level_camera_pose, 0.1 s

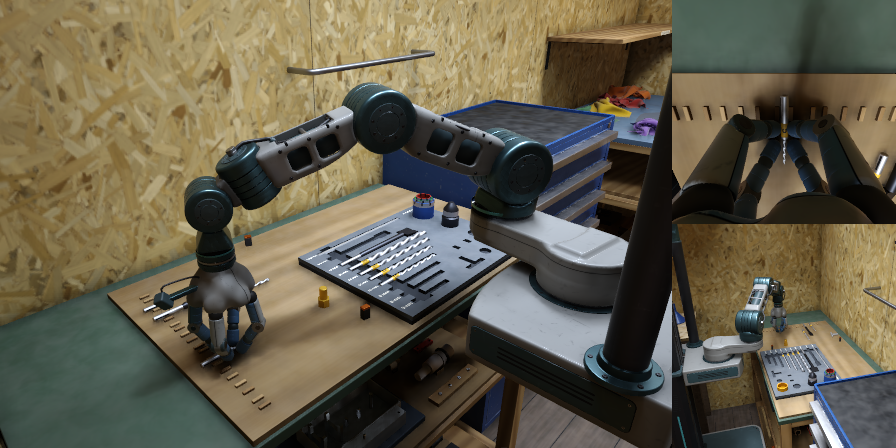R -199 537 687, 0 100 0, 3 0 100, 18, tips 0 -19 157, 19 0 158, 0 19 157, -19 0 157. Base. Camera 567, -1 42 91, 100 3 0
R450634422500600500503500600018t500500500i500500500m500500500r500500500 B500500500

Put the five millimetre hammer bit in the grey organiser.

R450634422500600500503500600010t500505500i495500500m500495500r504500500
